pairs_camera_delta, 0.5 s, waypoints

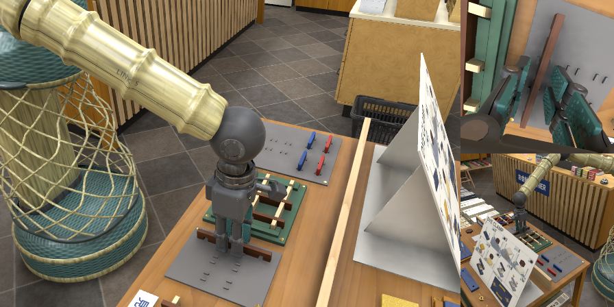R 6 159 719, -2 81 58, -38 54 -75, 28. Camera 575, 2 -81 -58

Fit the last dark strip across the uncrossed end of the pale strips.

position x=+0 y=+0 z=+0 rotation rx=+0.2 ry=+0.3 rz=+0.1 grip=-28
